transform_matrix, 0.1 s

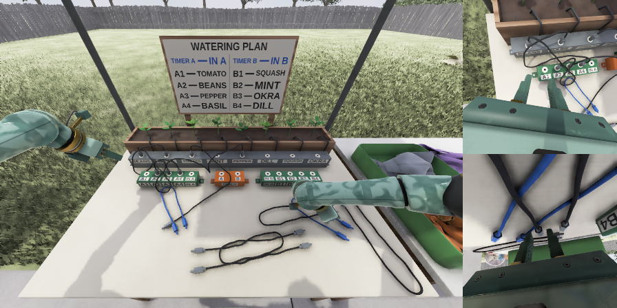R 435 -375 25, 10 -71 -70, 99 13 0, 28. L 558 420 194, 47 -16 -87, -34 -94 -1, 34. Base. Head 0 43. Camera 159 0 574, 73 0 -68, 0 -100 0
right matrix: -0.094 0.991 0.096 0.435 0.695 0.135 -0.707 -0.375 -0.713 0.000 -0.701 0.025; gripper: 0.028
left matrix: 0.815 -0.344 0.466 0.558 -0.303 -0.939 -0.162 0.420 0.494 -0.009 -0.870 0.194; gripper: 0.034
base: 0.000 0.000 0.000
head: -0.002 0.750

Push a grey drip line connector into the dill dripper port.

right matrix: -0.094 0.991 0.097 0.436 0.695 0.135 -0.706 -0.375 -0.713 0.001 -0.701 0.022; gripper: 0.000
left matrix: 0.815 -0.344 0.466 0.558 -0.303 -0.939 -0.162 0.419 0.493 -0.009 -0.870 0.194
